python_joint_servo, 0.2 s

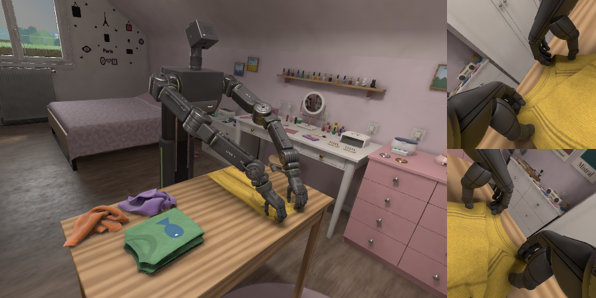R joints 73 4 -113 29 93 -27 14, 700 -68 816, 0 0 -100, 94 33 0, 36, tips 12 15 104, 18 64 105, 3 64 105, -11 64 102, -23 65 92. L joints 72 4 -111 29 94 -27 10, 699 66 816, 0 0 -100, -94 35 0, 36, tips 12 -15 104, 18 -63 105, 3 -63 105, -10 -64 102, -23 -66 92. Torso joints 763. Base. Camera 1100 -755 1387, -67 64 -37, 67 74 8
right.servo_j([1.270, 0.064, -1.973, 0.514, 1.628, -0.465, 0.239])
right.gripper.move(0.036)
right.move_thumb(0.012, 0.015, 0.104)
right.move_index(0.018, 0.064, 0.105)
right.move_middle(0.003, 0.064, 0.105)
right.move_ring(-0.011, 0.064, 0.102)
right.move_little(-0.023, 0.065, 0.092)
left.servo_j([1.259, 0.064, -1.939, 0.503, 1.643, -0.467, 0.180])
left.gripper.move(0.036)
left.move_thumb(0.012, -0.015, 0.104)
left.move_index(0.018, -0.063, 0.105)
left.move_middle(0.003, -0.063, 0.105)
left.move_ring(-0.010, -0.064, 0.102)
left.move_little(-0.023, -0.066, 0.092)
torso.move(0.763)
base.move(0.000, 0.000, 0.000)

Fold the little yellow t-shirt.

right.servo_j([1.253, 0.050, -1.958, 0.480, 1.640, -0.465, 0.207])
right.move_thumb(0.013, 0.015, 0.104)
left.servo_j([1.242, 0.046, -1.919, 0.460, 1.661, -0.469, 0.136])
left.move_middle(0.003, -0.064, 0.105)
left.move_ring(-0.010, -0.063, 0.102)
left.move_little(-0.023, -0.065, 0.092)
